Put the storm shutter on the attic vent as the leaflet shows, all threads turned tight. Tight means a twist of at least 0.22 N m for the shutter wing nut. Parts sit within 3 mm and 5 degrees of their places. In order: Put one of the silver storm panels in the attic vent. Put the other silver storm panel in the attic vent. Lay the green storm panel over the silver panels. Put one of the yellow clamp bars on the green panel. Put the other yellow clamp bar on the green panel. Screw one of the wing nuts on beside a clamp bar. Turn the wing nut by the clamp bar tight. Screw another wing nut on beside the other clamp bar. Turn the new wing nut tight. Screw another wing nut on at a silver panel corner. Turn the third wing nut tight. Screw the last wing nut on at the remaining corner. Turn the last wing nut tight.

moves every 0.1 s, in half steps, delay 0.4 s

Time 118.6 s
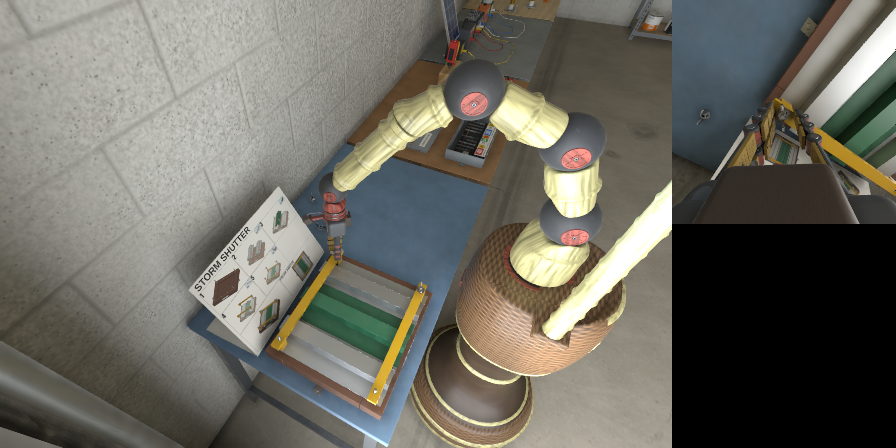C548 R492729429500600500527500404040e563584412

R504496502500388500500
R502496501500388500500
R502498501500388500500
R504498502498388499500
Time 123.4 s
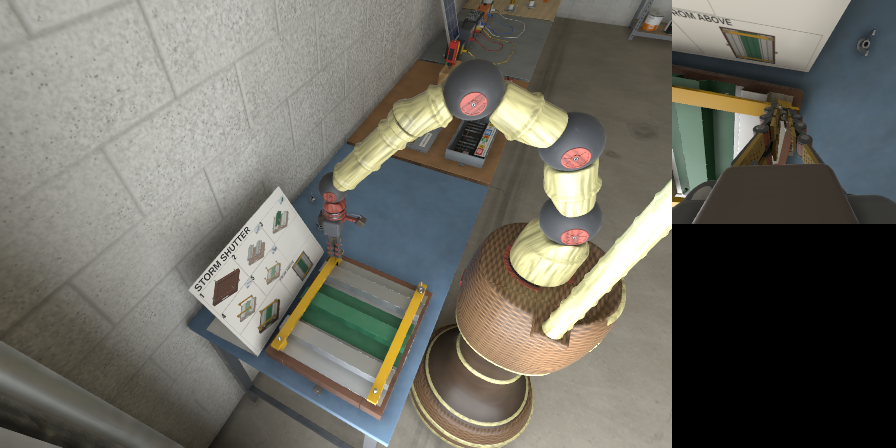C548 R492729430500600500548500588013e563584412

R503496499499620502500
R501496498499620502500
R501496498499620502500
R501496498500620500500
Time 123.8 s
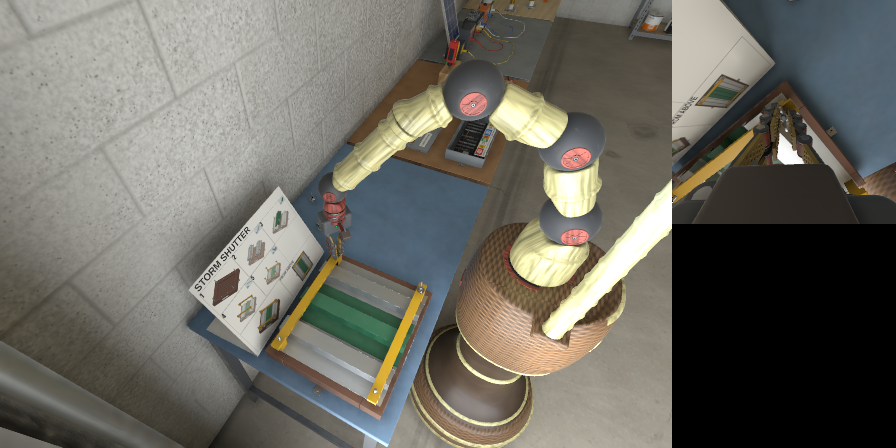C548 R492729430501600500598499519013e563584412

R501496498500618500500
R501496498502618501500
R501496498501616503500
R501496498499596502500
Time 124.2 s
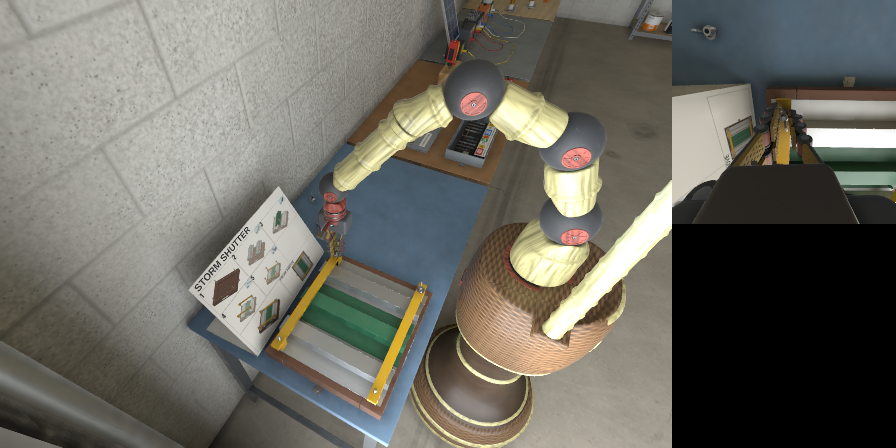C548 R492729430500600500578500437013e563584412

R501496498499568502500
R501496498500536500500
hold
R501496498500502500500
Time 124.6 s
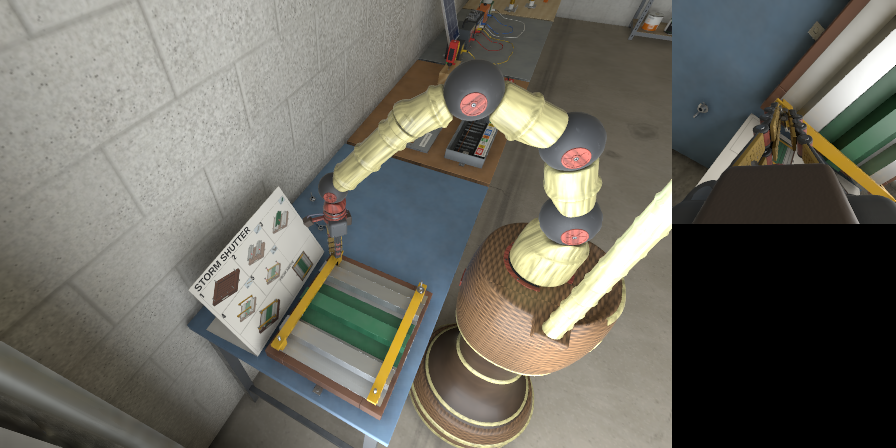C548 R492729429500600500510500400013e563584412

hold
hold
R503496499499496502540
R503496499499490502540
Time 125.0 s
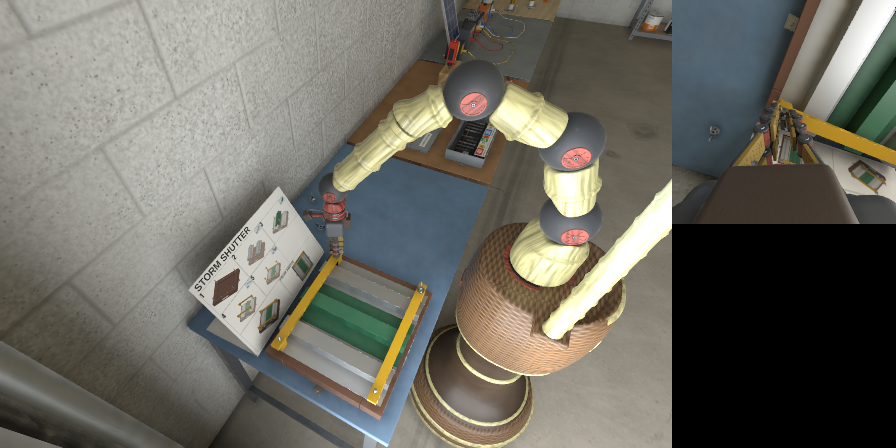C548 R492729429501600500493500400013e563584412

R503496499500484500540
R503496499500480500540
R503496499500470500540
R503496499499458502540
R503496499499442502540
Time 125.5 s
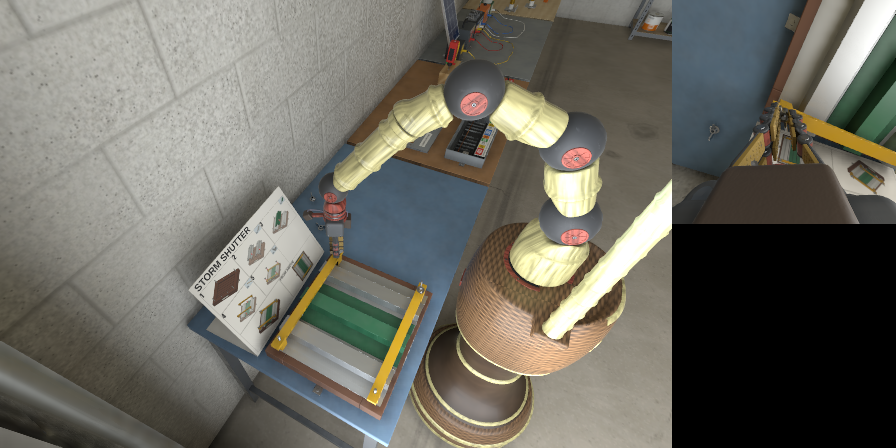C548 R492729429500600500497500400013e563584412

R502496501500428500540
R504496502500416500500
R504496502498408499500
R504496502498404499500
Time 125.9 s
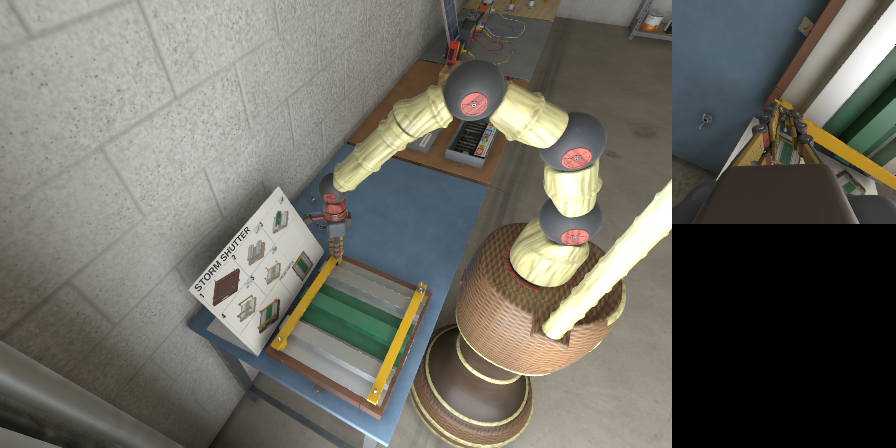C548 R492729429500600500521500402021e563584412

R504496502500402500500
R504496502500402500500
R504496502500402500500
R502498501500402500500
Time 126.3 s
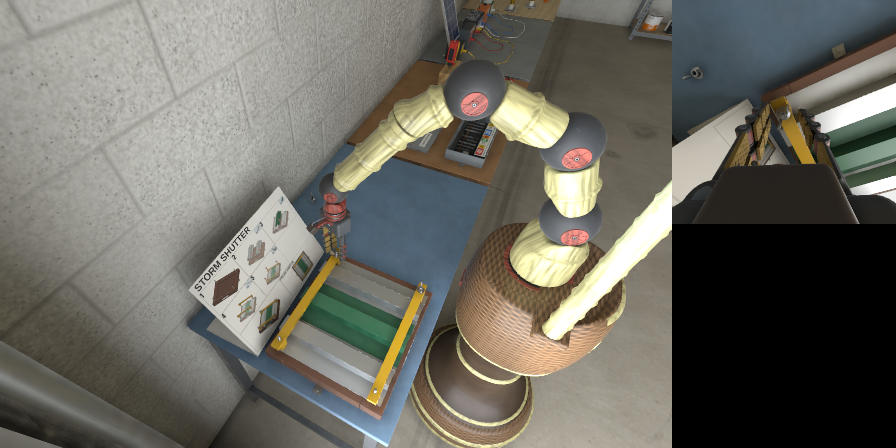C548 R492729429500600500574500433055e563584412

R502498501500404500460
R502496501500404500460
R504496502500404500460
R504496502500408500500
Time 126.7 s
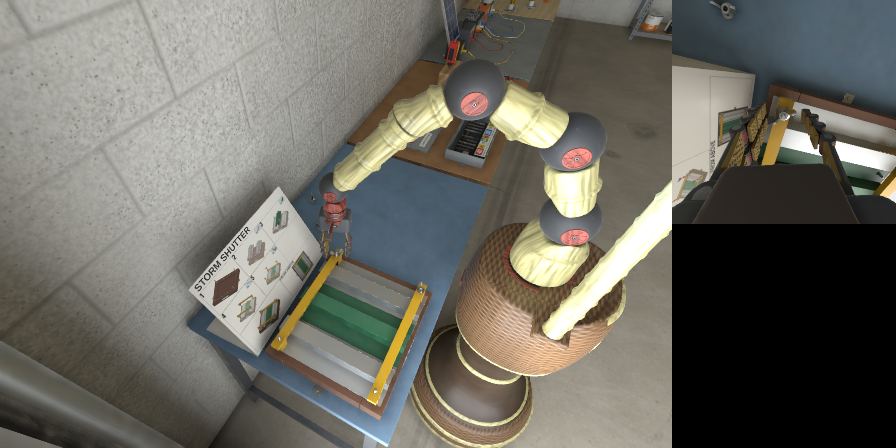C548 R492729429500600500600500498057e563584412

R502496501500418500460
R502496501500436500460
R502498501500456500500
R502498501500482500500
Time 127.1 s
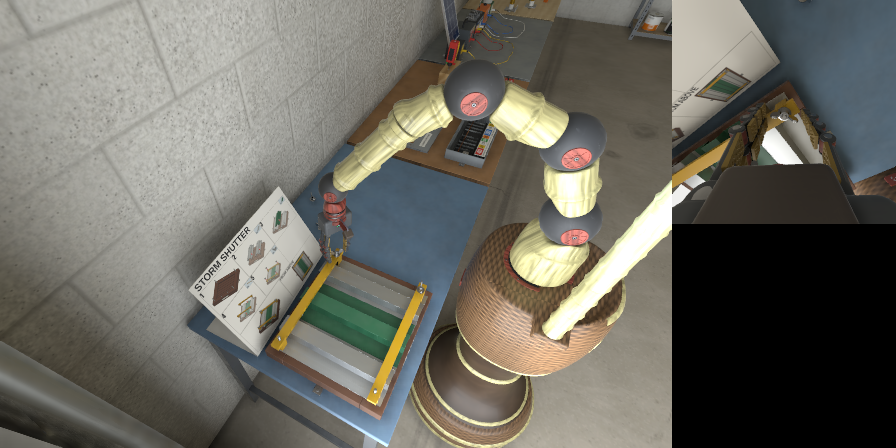C548 R492729429500600500577500563053e563584412

R506498502500506500500
R506496502500524500500
R503494499499536502500
R503494499499554502500
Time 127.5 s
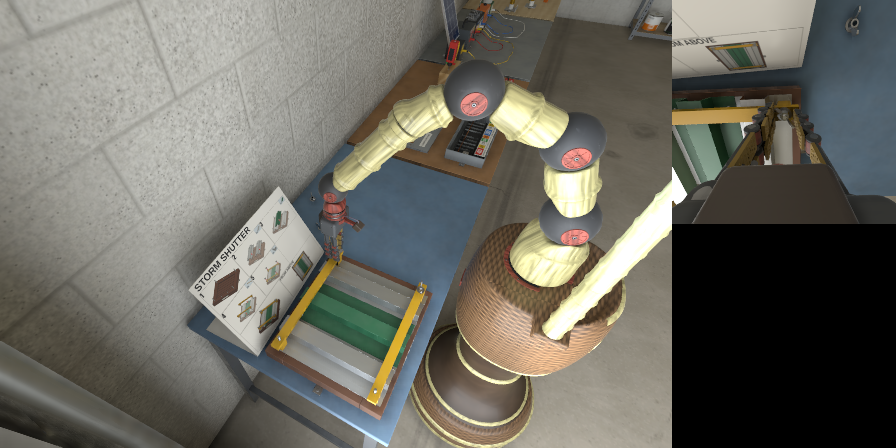C548 R492729429500600500545500589022e563584412

R503494499500572500497
R503494499500590500497
R503494499499604502506
R503494499499612502500
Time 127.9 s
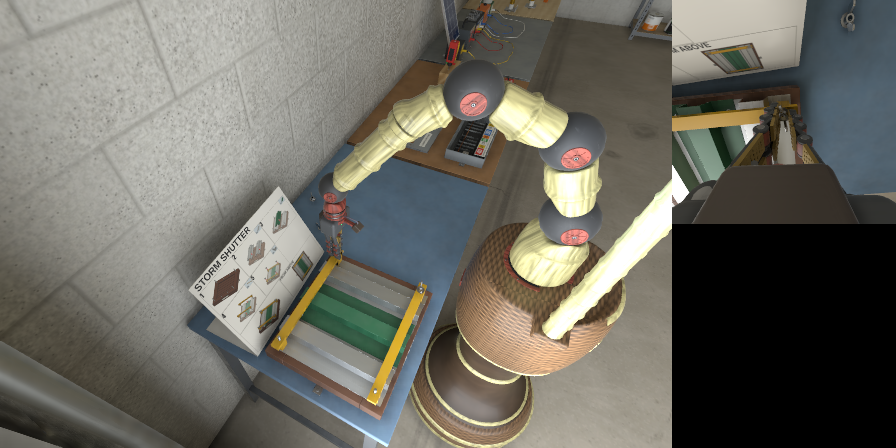C548 R492730430500600500561500579013e563584412

R503494499499614502500
R503494499499614502500
R501494498499614502500
R501494498500614500500
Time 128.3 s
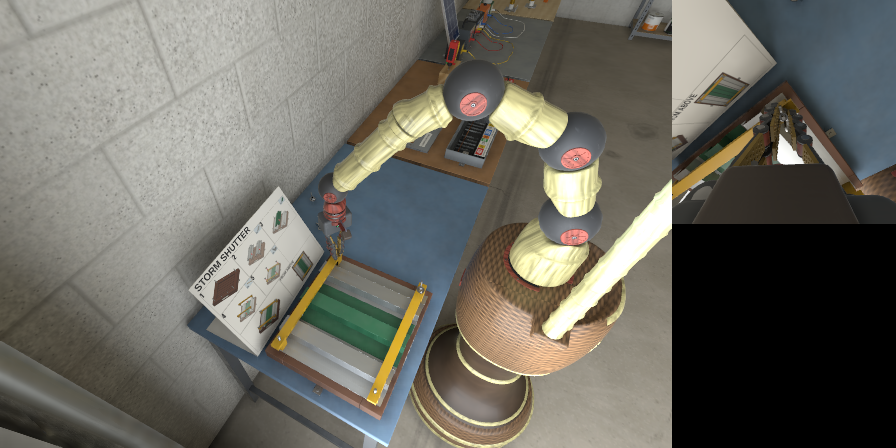C548 R492730430500600500597500524013e563584412

R501494498500610500500
R501494498500592500500
R501494498499568502500
R503496497499540502500
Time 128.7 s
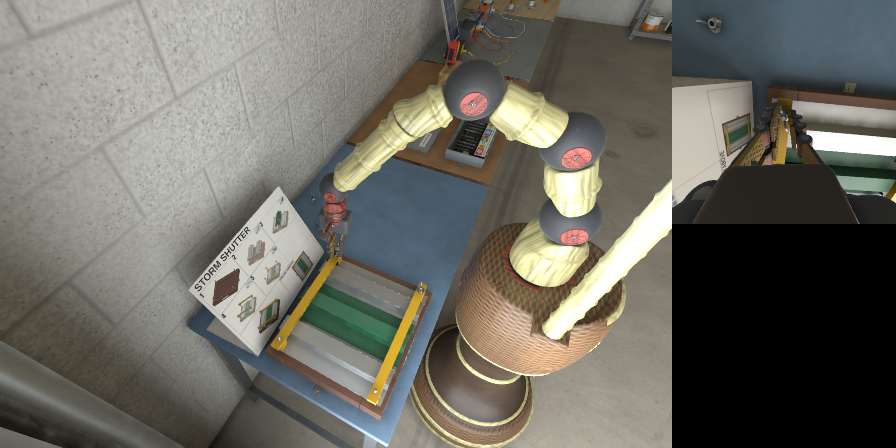C548 R492730430500600500584500445013e563584412

hold
hold
hold
R506496496500504500518
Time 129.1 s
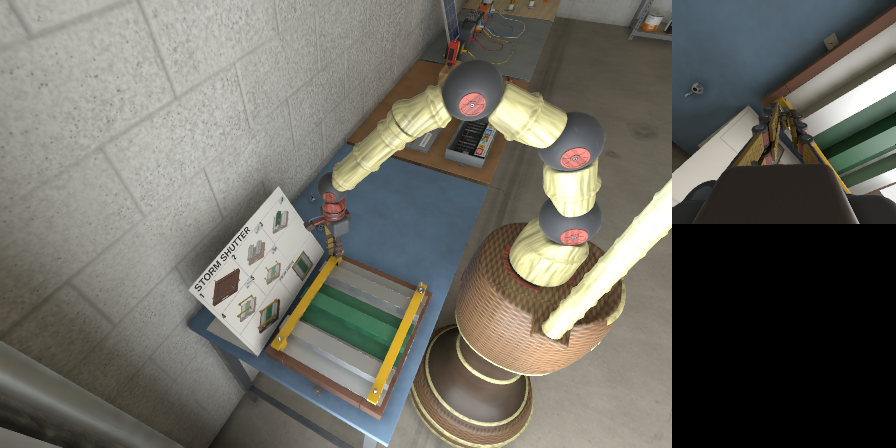C548 R492729430500600500540500408015e563584412

hold
hold
hold
hold
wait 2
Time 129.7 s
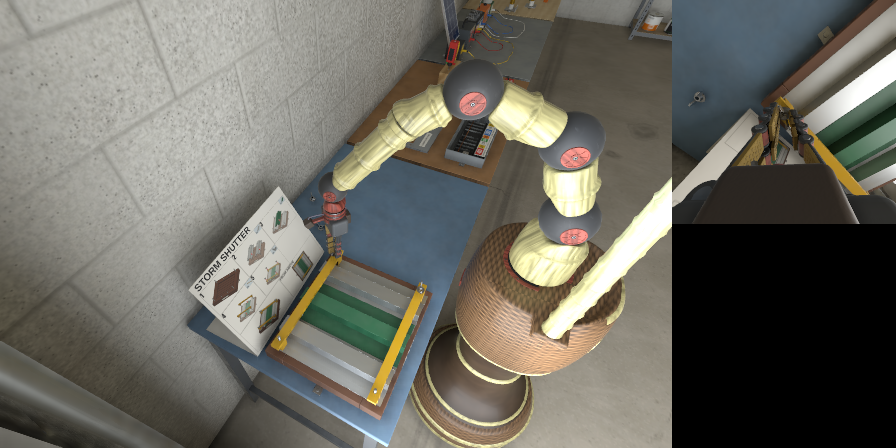C548 R492729430500600500538500407016e563584412

R500498504500500500500
R501496503
hold
hold
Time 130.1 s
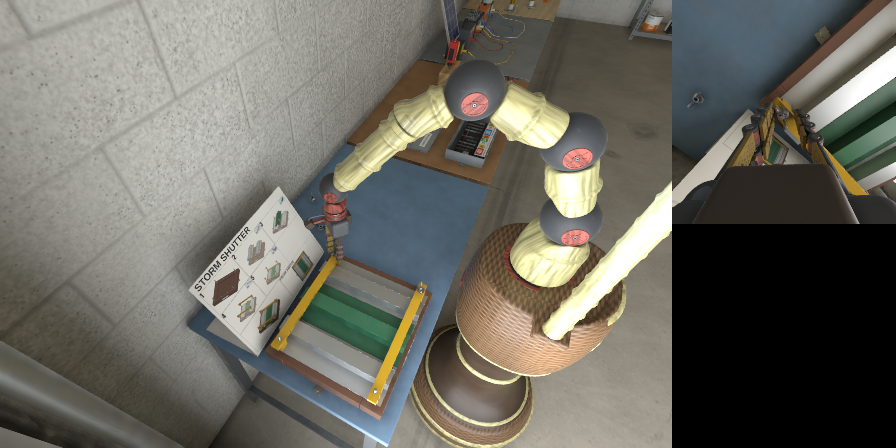C548 R492729429500600500536500407034e563584412

hold
R505472513500492500500
R506452531500480500500
R507456566499460502500
R507482595500444500500
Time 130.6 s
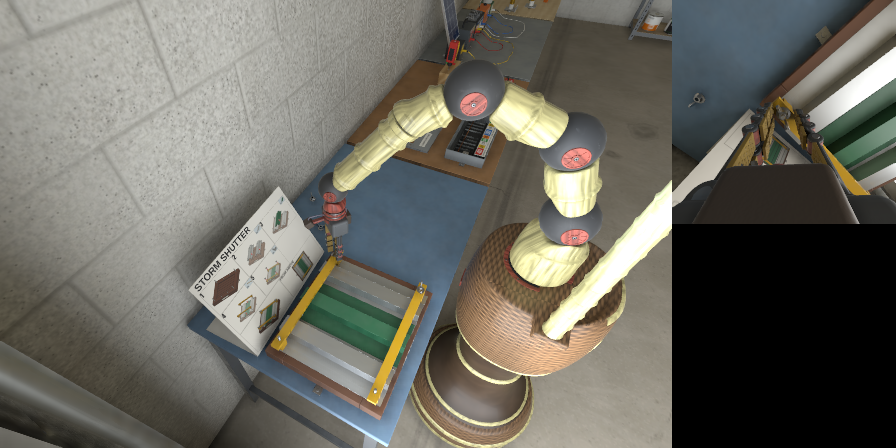C548 R492729429500600500537500407034e563584412

R493504617500436500500
R476516627500434500500
R466522629502434501500
R463524626502436501500
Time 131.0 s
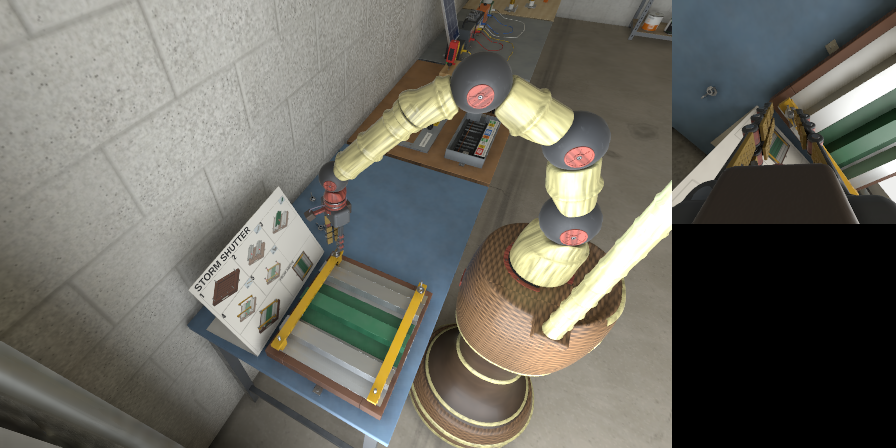C548 R493722439500600500555500417034e566582417

R461522622502440501500
R459522622502442501500
R456524623504442502500
R455526624504440502500
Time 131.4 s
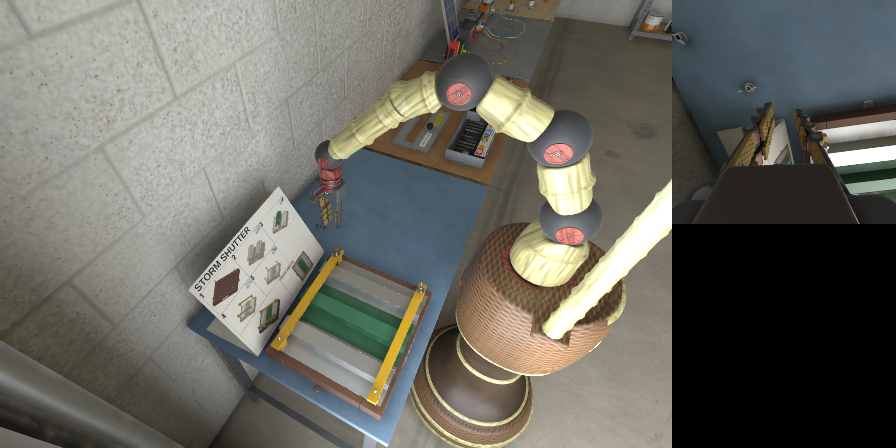C548 R487727465500600499587500451034e560592432

R456524623501442503500
R457522614501446503500
R467518592501456503500
R476512566504468502500
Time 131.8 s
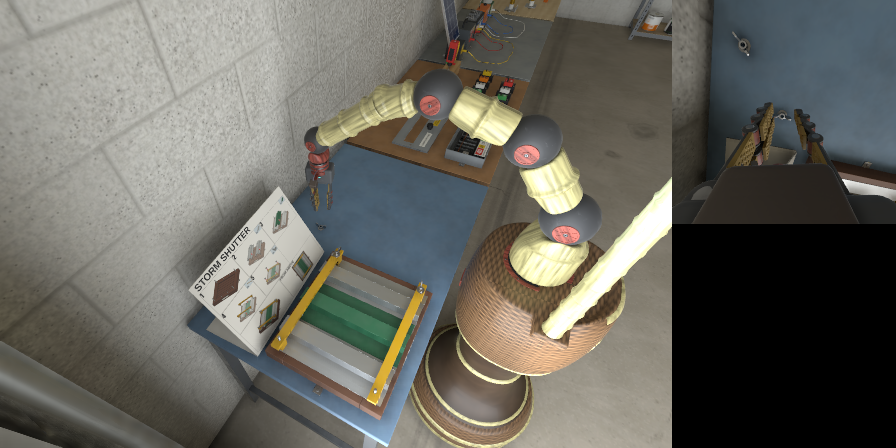C548 R478732491501600499600499492034e553609446

R488504532504482502500
hold
hold
hold
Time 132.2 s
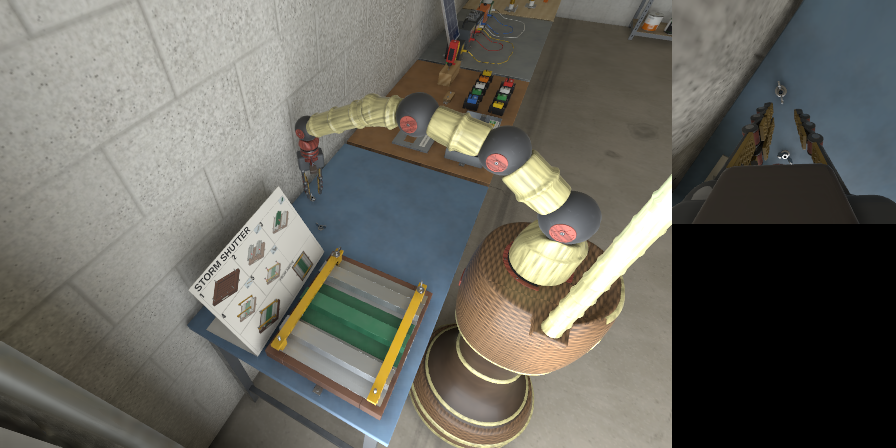C548 R470737513501600498596500527034e549629457

hold
hold
hold
R501496498
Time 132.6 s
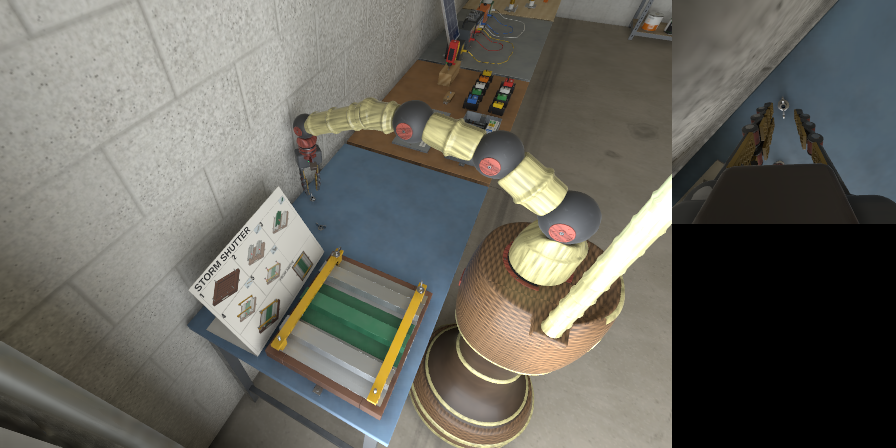C548 R469738516500600500595500532034e548630457

hold
hold
hold
R503514499
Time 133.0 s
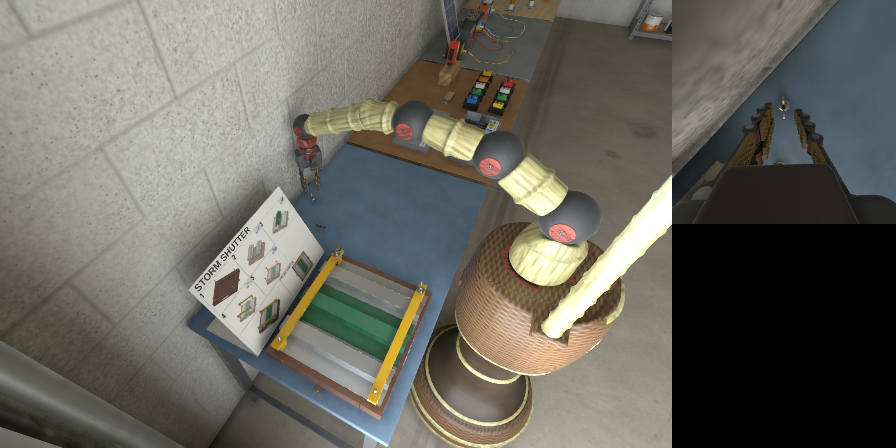C548 R469738516500600500595500532034e548630457

R503530499500498500500
R505540498
R503534499499498502466
R503530499
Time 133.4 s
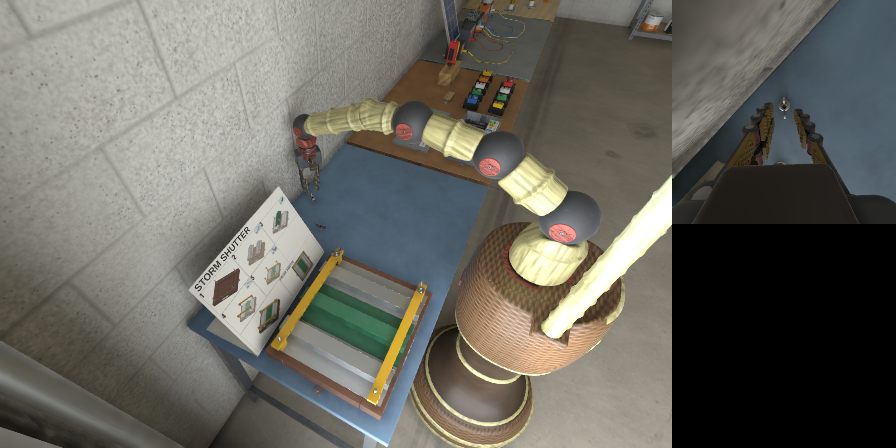C548 R468739516500600500595500532034e548631457

R503526499
R503514499
hold
hold
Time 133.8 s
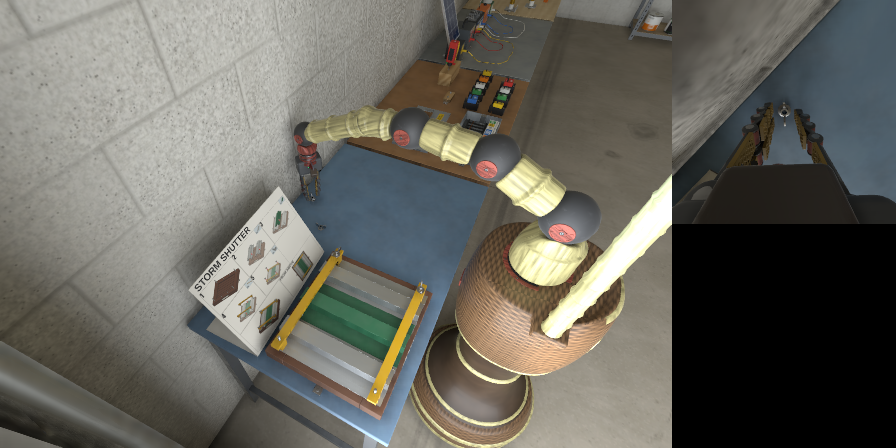C548 R468747516500600499594500533034e547637458

hold
hold
hold
hold
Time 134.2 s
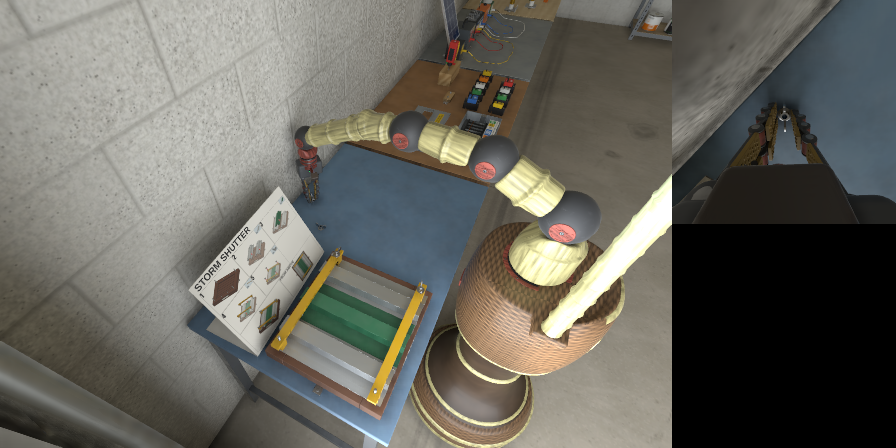C548 R468750516500600500594500533013e547638459

hold
R505496498
hold
hold
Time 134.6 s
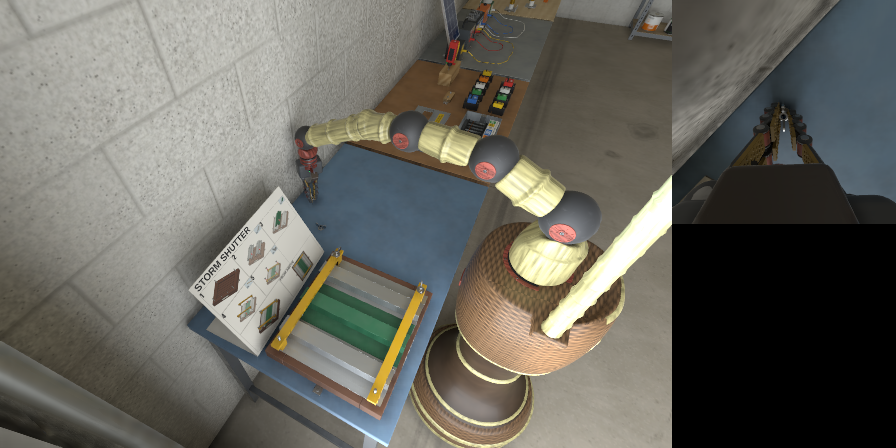C548 R468750516500600500594500533012e547638459

hold
R511484479500494500500
R522470455500484500500
R531450428502476501500
R539440410500470500500
